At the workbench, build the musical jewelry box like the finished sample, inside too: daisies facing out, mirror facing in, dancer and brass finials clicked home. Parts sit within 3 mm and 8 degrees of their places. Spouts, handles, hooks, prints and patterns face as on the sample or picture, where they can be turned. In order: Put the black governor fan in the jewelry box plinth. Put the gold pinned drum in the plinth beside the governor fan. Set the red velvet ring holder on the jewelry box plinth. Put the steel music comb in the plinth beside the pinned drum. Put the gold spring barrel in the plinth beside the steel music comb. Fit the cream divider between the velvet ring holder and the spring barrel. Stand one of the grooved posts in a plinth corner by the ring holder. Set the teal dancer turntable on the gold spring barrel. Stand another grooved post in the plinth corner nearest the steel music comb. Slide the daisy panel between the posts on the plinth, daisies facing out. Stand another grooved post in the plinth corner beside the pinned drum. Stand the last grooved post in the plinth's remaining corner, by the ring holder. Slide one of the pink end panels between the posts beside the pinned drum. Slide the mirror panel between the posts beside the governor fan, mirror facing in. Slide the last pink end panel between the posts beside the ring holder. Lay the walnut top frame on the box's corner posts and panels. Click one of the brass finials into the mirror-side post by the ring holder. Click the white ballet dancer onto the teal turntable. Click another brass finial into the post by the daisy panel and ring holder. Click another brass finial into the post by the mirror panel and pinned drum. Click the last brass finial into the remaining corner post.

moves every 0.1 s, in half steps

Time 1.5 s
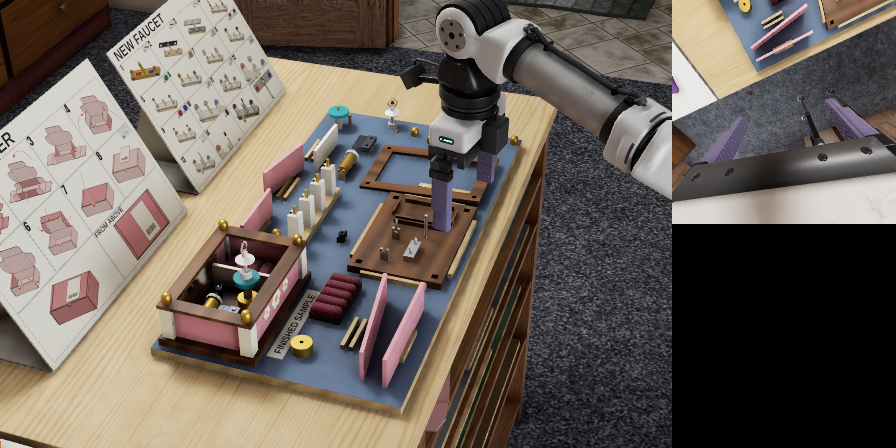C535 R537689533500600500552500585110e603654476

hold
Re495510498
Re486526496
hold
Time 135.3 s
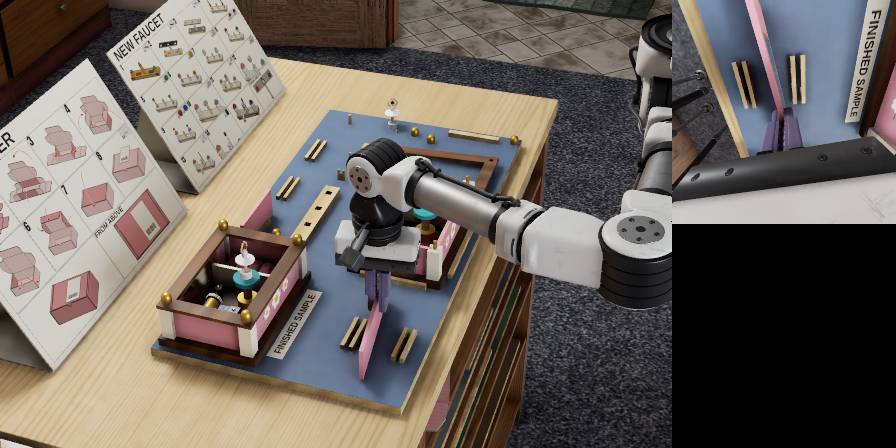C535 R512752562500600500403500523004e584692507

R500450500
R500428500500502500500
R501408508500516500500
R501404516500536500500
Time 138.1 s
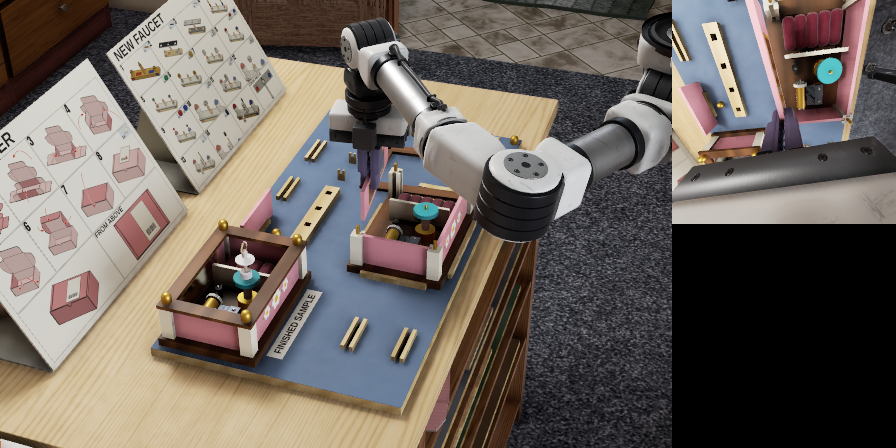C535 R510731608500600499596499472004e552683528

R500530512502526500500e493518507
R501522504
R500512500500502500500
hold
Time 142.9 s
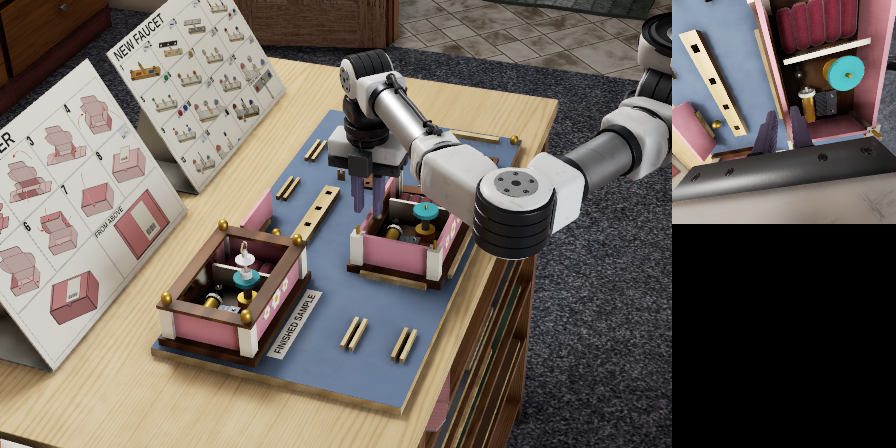C535 R510743609500600499593499465019e550690529

R426488518e466486538
R404498521e456488554
R391502526e452494564
R385504529e451500573
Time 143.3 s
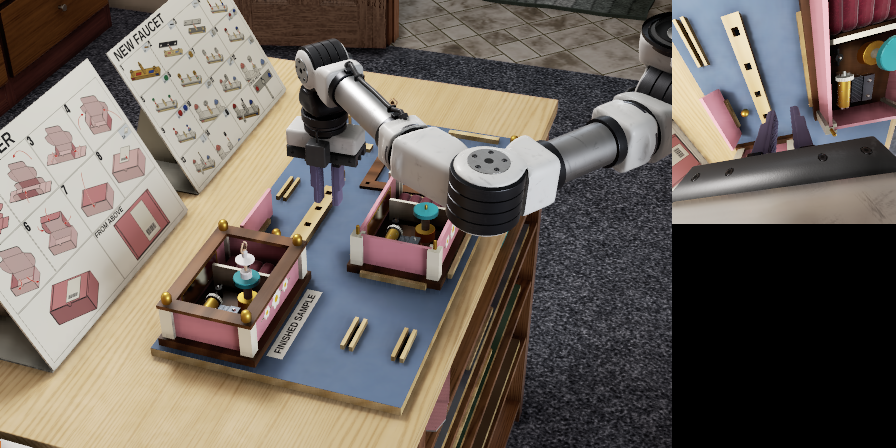C535 R491740613501600499593499464019e542688539

R385504529e454500578
R391502528e458498580
R410508522e465500570
R433516515e478504552
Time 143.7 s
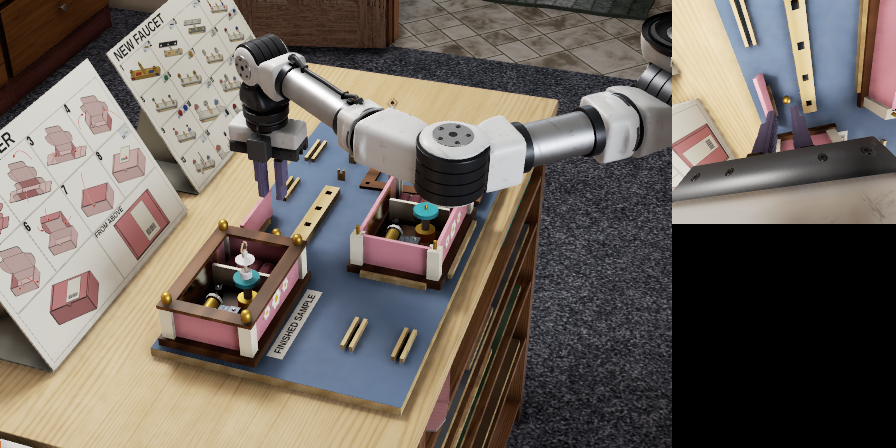C535 R470741619501600500593499464019e534687555

R459520509e487506532
R480520503
R494514501
hold
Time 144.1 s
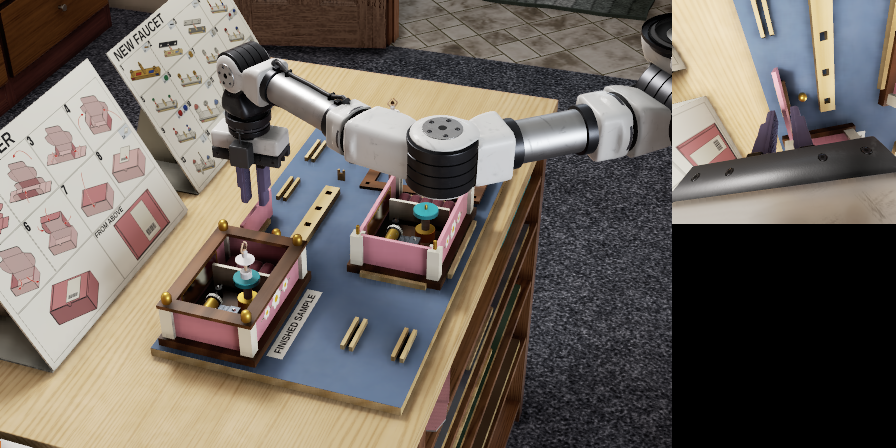C535 R465745620501600499593499464019e532689560

hold
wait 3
R500504500
R500512500502500500500
R500522500
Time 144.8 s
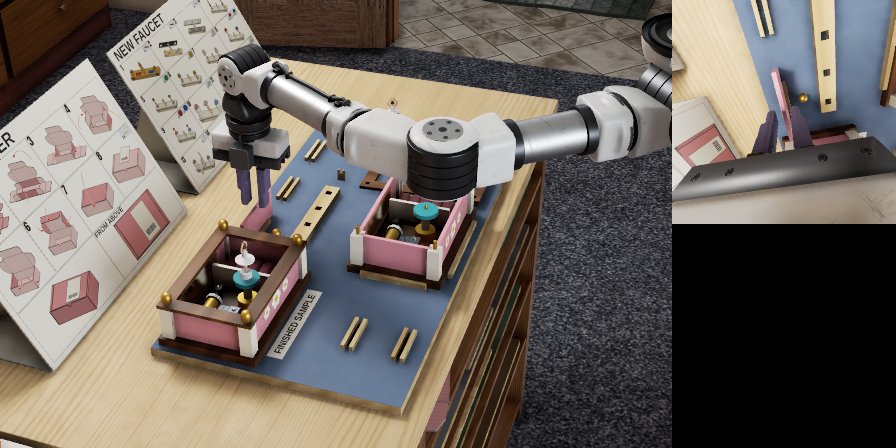C535 R465745620500600500593500464019e532690559

R500530500
R502530500
R502526502
R500518500
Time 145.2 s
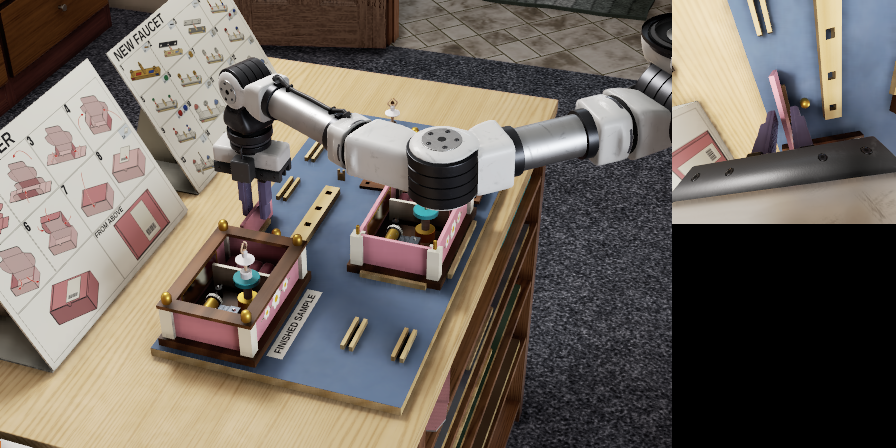C535 R465751620501600500593500464019e532693559

R500512500
hold
R500502500
R500500500500500500481
hold
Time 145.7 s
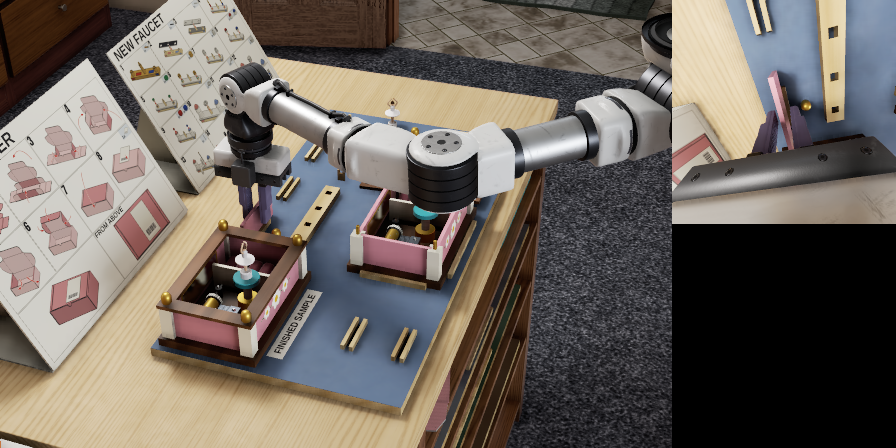C535 R465753620501600500593500464019e532694559

hold
hold
hold
hold
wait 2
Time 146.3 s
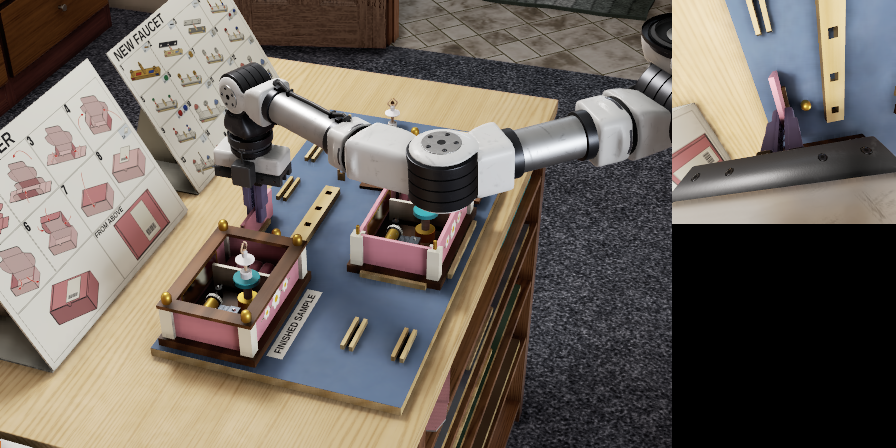C535 R465753620501600500593500464004e532694559

R500490500
R500476500
R508452501500506500500e501472494
R521434505500514500500e506462485
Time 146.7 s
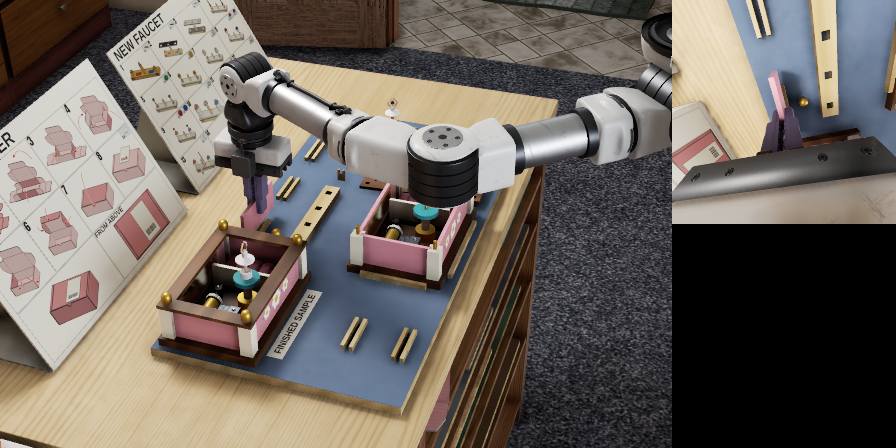C535 R466747620500600500593500462004e532691559

R550432510500532500500e512464472
R579444516500550500500e516478461
R604460520500566500500e521482454
R617468522500574500500
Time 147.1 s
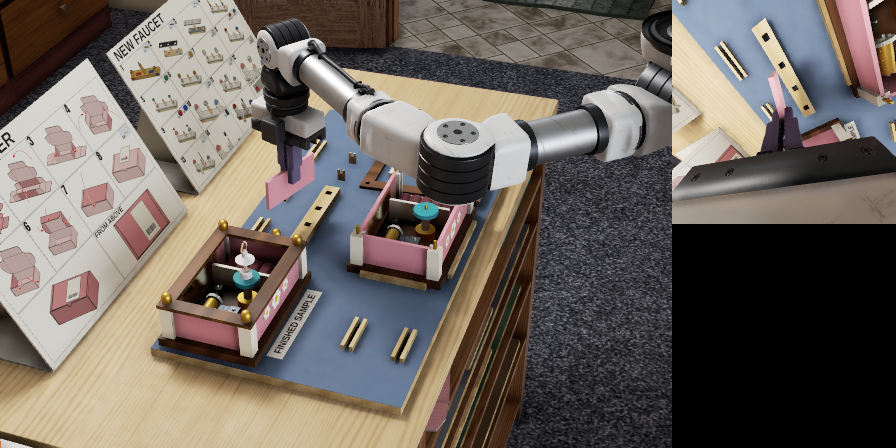C535 R482736623499600500573501432004e535685551

R623476523500578498500
R623472523500580498500e517494469
R623474525500580498500e514492475
R623474523500580498500e511490482
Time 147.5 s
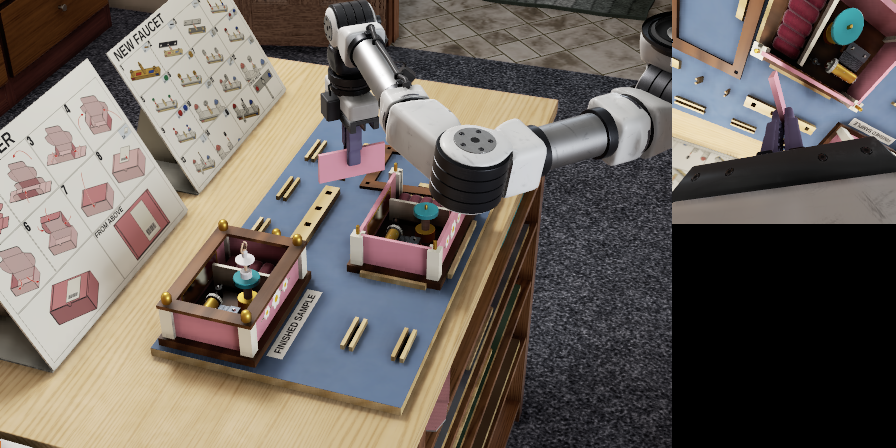C535 R504731627500600500534500406004e539684544

R621476523500578498500e507494491
R619478523500576498500e503498493
R609488521500568498500e498504502
R592504518500558498500e497506505
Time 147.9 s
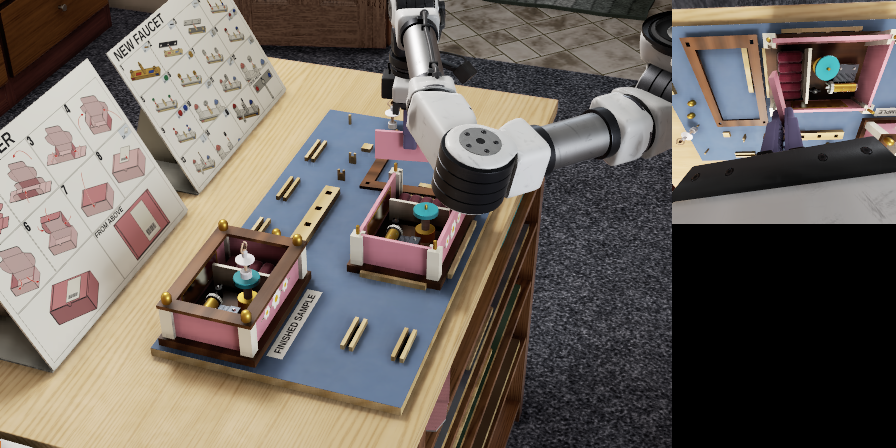C535 R527727631500600499484499401004e540683543

R561526513500540498500
R536540508502524498500
R515536504
R504524501
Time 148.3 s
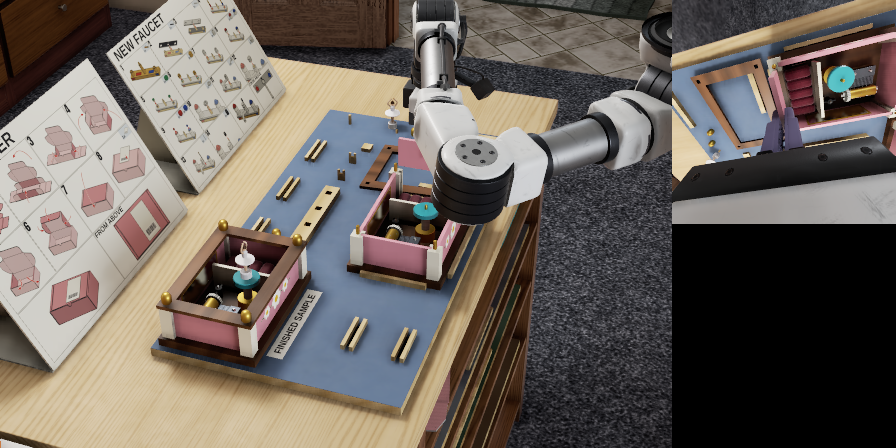C535 R536734633501600500465500406004e540687543

R500510500500500500500
R500504500
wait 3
R500502500
R500508500
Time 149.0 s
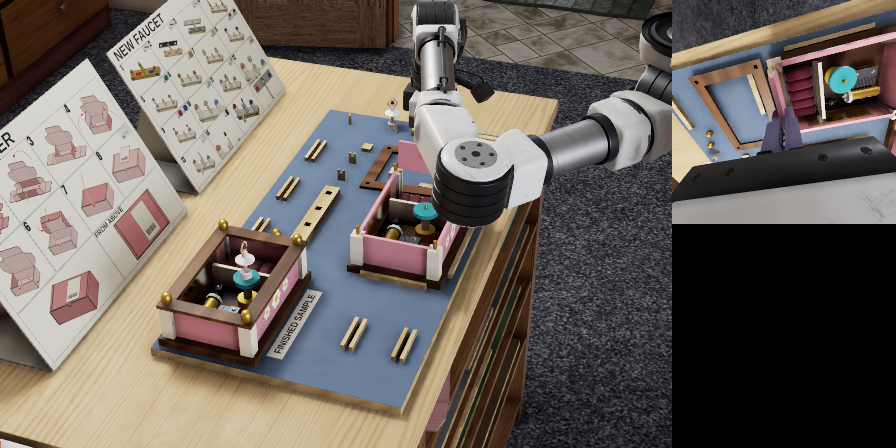C535 R536735633501600500465500407004e540688543

R500512500498502500500
R500512500
R500512500
R500512500
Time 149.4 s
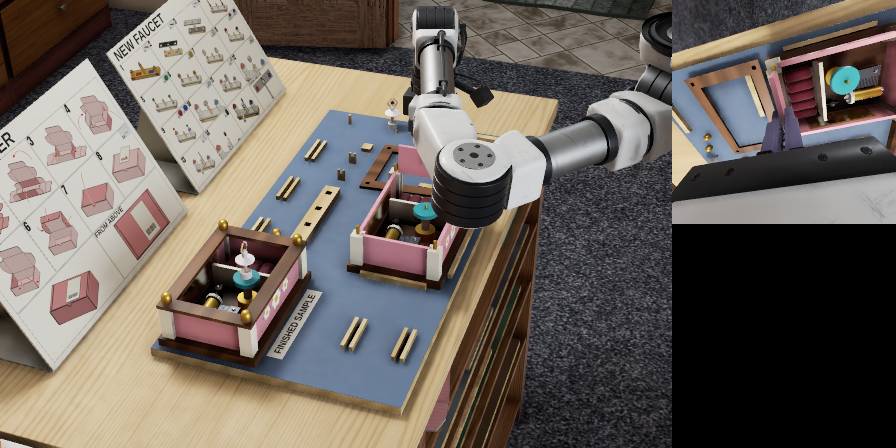C535 R536737633501600499464499407004e540689544

R500512500
R500512500
R500512500
R500512500
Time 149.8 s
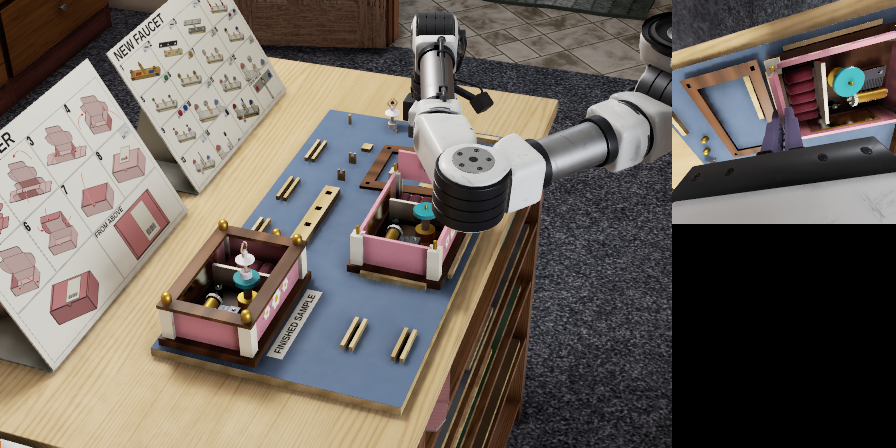C535 R536739633501600499464499407004e540690543

R500510500
R500510500
R500512500
R500512500
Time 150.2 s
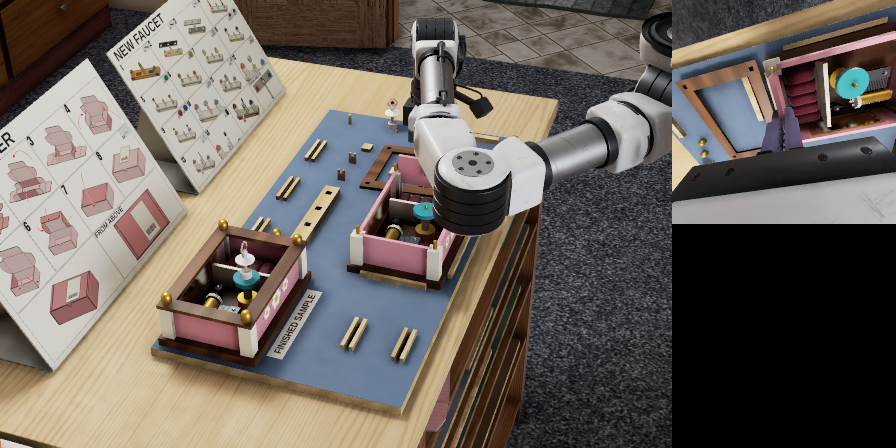C535 R536742633501600499464499407004e540692543

R500512500
R500510500
R500512500
R500512500
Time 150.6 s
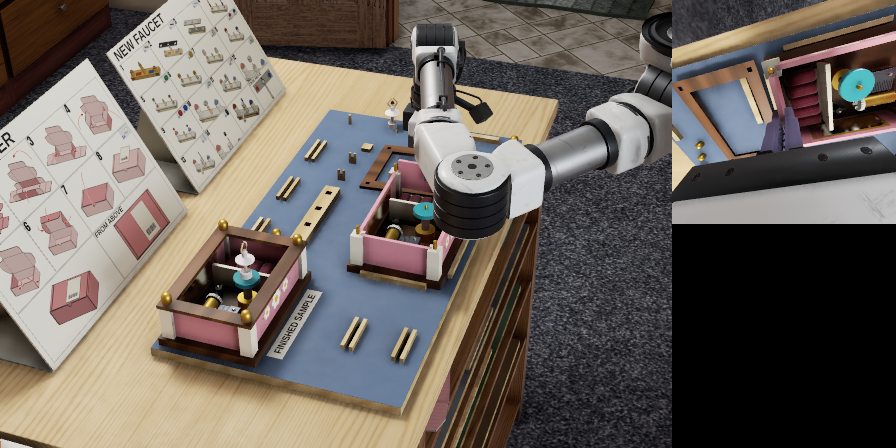C535 R536744633501600499464499407004e540693543

R500512500
R500512500
R500512500e500498500
R500510500
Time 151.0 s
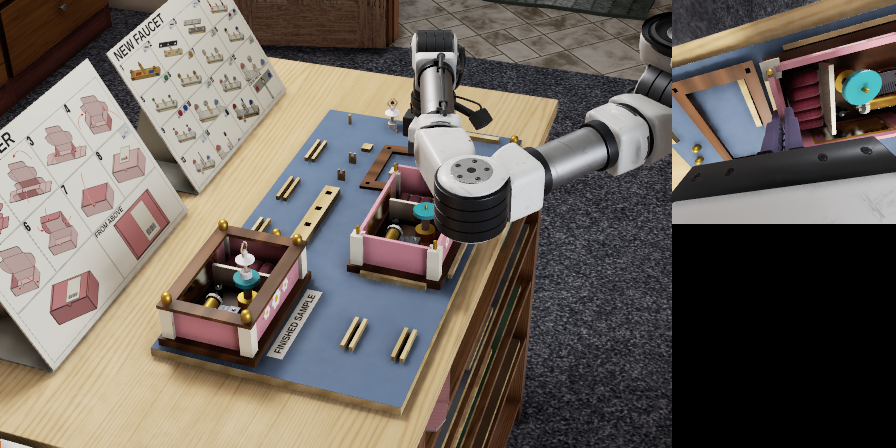C535 R536747633501600499464499407004e540694543

R500510500
R500512500
R500512500
R500510500
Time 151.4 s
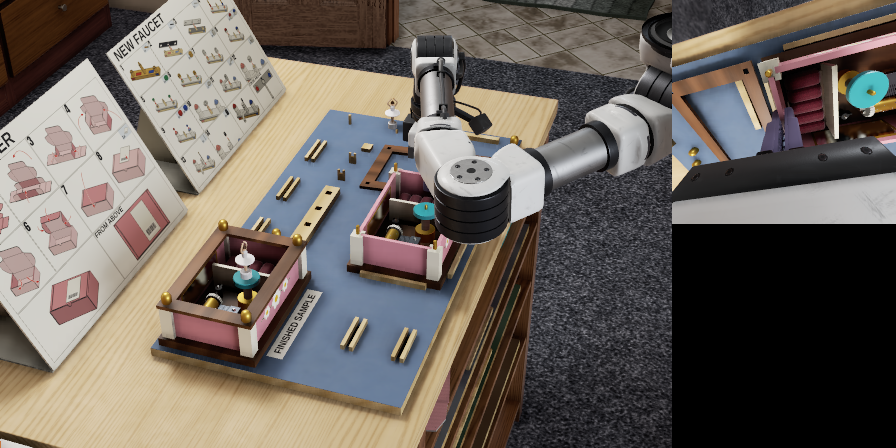C535 R536749633501600499464499407004e540695543

R500506500
hold
R500502500
hold
hold
R500502500500500500510
R500502500500500500508
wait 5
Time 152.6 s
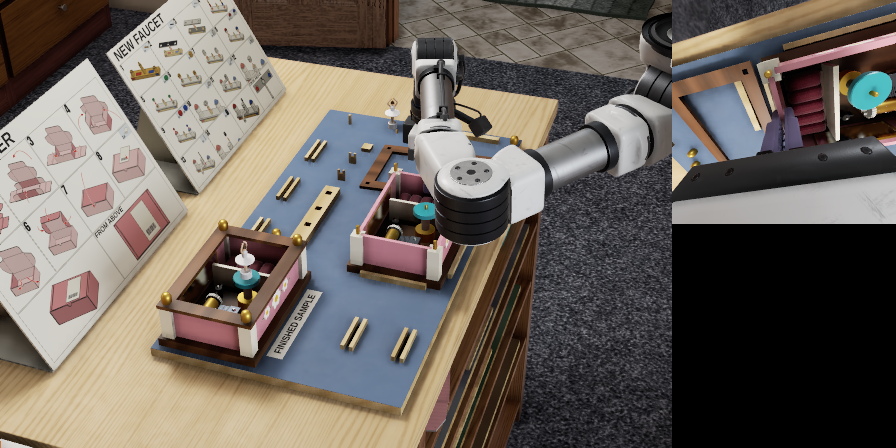C535 R536750633501600499464499407005e540695543

hold
R500496500
R500488500
R500474500500500500523
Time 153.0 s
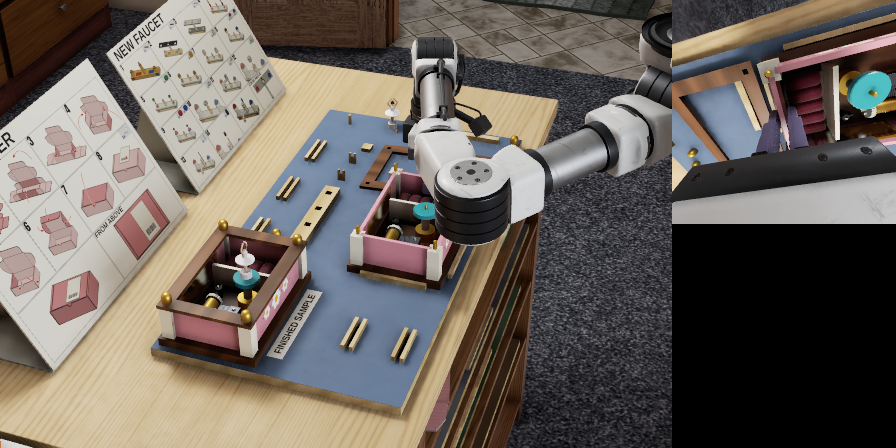C535 R536749633501600499464499407012e540695543

R501454504
R502448514
R505460532
R509486555500500498500
